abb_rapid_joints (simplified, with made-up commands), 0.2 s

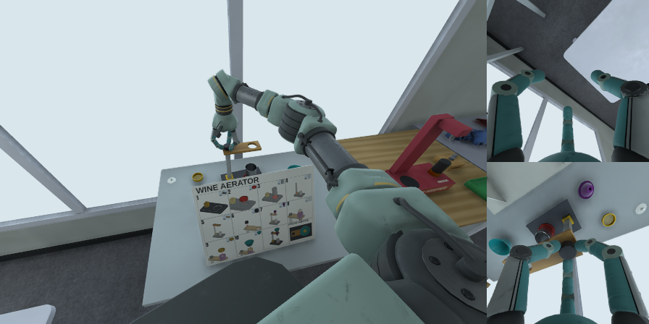R joints 83 28 -77 54 -140 116 148, 644 -272 214, -1 0 -100, 95 31 -1, 27, tips 0 -22 145, 19 10 145, -19 11 145. L joints 77 65 -62 82 -146 131 113, 492 502 277, 1 -1 -100, -84 55 -1, 81, tips 0 48 146, 42 -24 147, -42 -25 147. Torso joints 448. Base. Head -29 44. Camera 99 -39 688, 63 -36 -69, -49 -87 0
T_ROB_R: MoveAbsJ [82.8,27.9,-76.5,53.7,-139.6,115.8,148.2], v10, fine, tool0;
T_ROB_R: g_MoveTo 27.1;
T_ROB_R: Set_thumb [0.0,-21.7,145.5];
T_ROB_R: Set_index [18.7,10.2,145.2];
T_ROB_R: Set_middle [-18.7,10.9,145.3];
T_ROB_L: MoveAbsJ [77.0,65.5,-62.0,81.8,-145.7,131.4,112.7], v10, fine, tool0;
T_ROB_L: g_MoveTo 81.4;
T_ROB_L: Set_thumb [0.0,48.4,146.3];
T_ROB_L: Set_index [42.0,-24.4,146.6];
T_ROB_L: Set_middle [-42.3,-24.6,146.7];
Set_torso [448.3];
Set_base [0.0,0.0,0.0];
Set_head [-29.4,43.7];

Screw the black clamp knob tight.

T_ROB_R: MoveAbsJ [83.7,28.2,-78.7,53.8,-136.7,114.0,132.8], v50, fine, tool0;
T_ROB_R: g_MoveTo 35.7;
T_ROB_R: Set_thumb [0.0,-27.2,146.0];
T_ROB_R: Set_index [23.7,13.2,145.7];
T_ROB_R: Set_middle [-23.8,13.8,145.8];
T_ROB_L: g_MoveTo 81.9;
T_ROB_L: Set_thumb [0.0,48.6,146.3];
T_ROB_L: Set_index [41.8,-24.2,146.6];
T_ROB_L: Set_middle [-42.5,-24.6,146.7];
Set_base [-0.1,0.0,0.0];
Set_head [-29.2,43.7];
